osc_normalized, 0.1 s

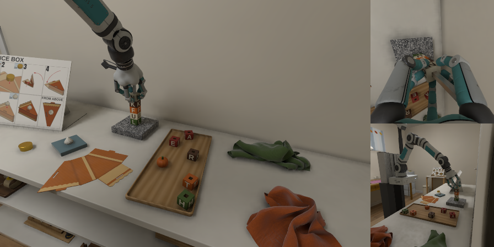R 725 -84 166, 48 7 -88, 41 -90 15, 36, tips 0 -24 147, 26 -9 147, 17 21 147, -15 21 146, -25 -8 146. Base. Camera 34 -447 431, 87 17 -45, 23 -97 7

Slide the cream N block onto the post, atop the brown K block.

[0.000, 0.000, 0.000, 0.000, 0.000, 0.000, 0.54, 0.000, 0.000, 0.000, 0.010, 0.004, 0.000, 0.005, 0.008, 0.002, 0.000, 0.000, 0.000, 0.000, 0.000, 0.000, 0.000, 0.000, 0.000]
